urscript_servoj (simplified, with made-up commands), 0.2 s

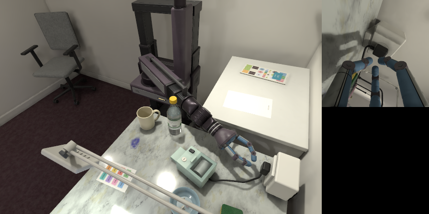R joints -59 43 37 38 -15 -35, 408 670 71, 37 91 -20, 13 16 98, 15, tips 0 -16 147, 13 8 147, -13 7 146. Torso joints 390. Camera 813 602 681, -58 -43 -69, -51 85 -10
servoj([-1.0302, 0.043, 0.037, 0.6578, -0.2538, -0.6092])
rq_move(228)
set_thumb([0.000, -0.016, 0.147])
set_index([0.013, 0.008, 0.147])
set_middle([-0.013, 0.007, 0.146])
set_torso([0.390])

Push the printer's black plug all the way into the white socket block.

servoj([-1.0301, 0.043, 0.037, 0.6647, -0.2525, -0.6154])
set_thumb([0.000, -0.015, 0.147])
set_middle([-0.013, 0.007, 0.147])
set_torso([0.394])
